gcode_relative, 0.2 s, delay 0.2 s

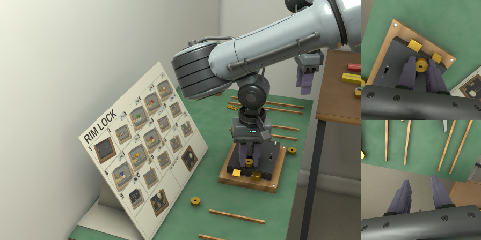R 188 -306 132, 0 0 -100, 38 -93 0, 40. L 288 32 64, 0 0 -100, 93 36 0, 23. Base. Camera 124 1078 826, 27 -81 -52, -95 -31 -2

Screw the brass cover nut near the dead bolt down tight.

T2 G91 G1 X0.0 Y0.0 Z0.0 A0.0 B0.0 C-19.2 S0.1
